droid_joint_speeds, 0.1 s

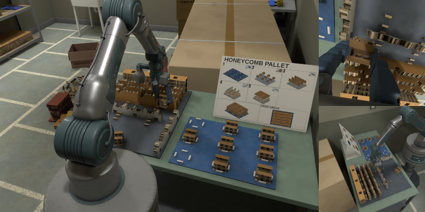R joints 52 48 91 1 40 4, 404 -478 113, 1 0 -100, 83 55 1, 54. Torso joints 251. Base. Camera -543 114 872, 69 -43 -58, -56 -83 -5

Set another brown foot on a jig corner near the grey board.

[0.41, 0.02, 0.00, 0.00, -0.01, -0.41, 0.47, 0.000, 0.000, 0.000, 0.00]
